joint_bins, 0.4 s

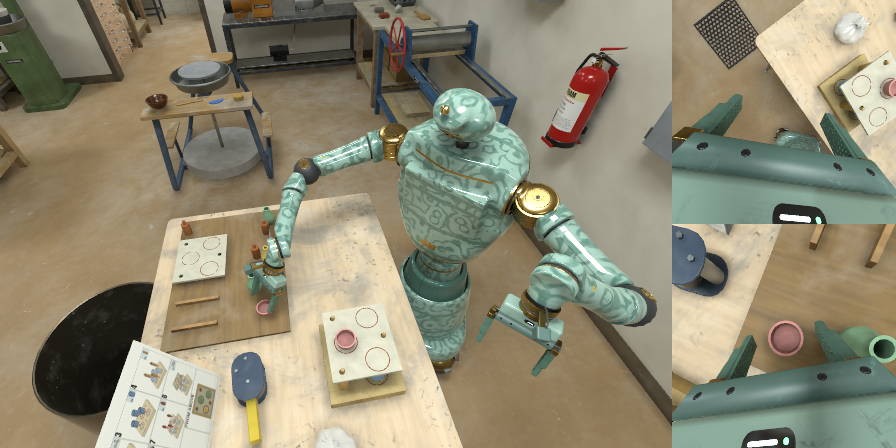R joints 87 38 -99 69 79 -56 62, 688 -290 818, 50 -1 -87, -4 -100 -1, 83. L joints 74 67 -34 116 132 -138 97, 478 374 1082, 35 2 -94, 9 -100 2, 110. Torso joints 278. Base. Camera 961 347 1828, -49 -49 -72, -69 72 -3

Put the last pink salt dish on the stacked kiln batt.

115 119 129 111 120 142 121 192 128 128 128 128 128 128 128 255 128 128 128 128
